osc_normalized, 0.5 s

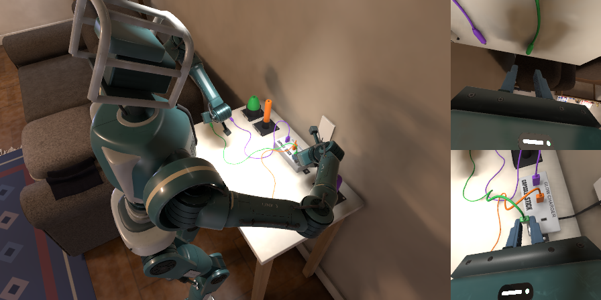R 551 -46 89, 0 66 -75, 100 1 0, 17. L 366 344 64, 8 71 -70, -100 10 -1, 34. Base. Camera -36 -588 995, 30 59 -75, 88 -47 -2

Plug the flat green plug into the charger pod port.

[0.186, 0.012, -0.035, 0.000, 0.000, 0.000, 1.00, 0.000, 0.000, 0.000, 0.000, 0.000, 0.000, 0.39, 0.000, 0.000, 0.000]
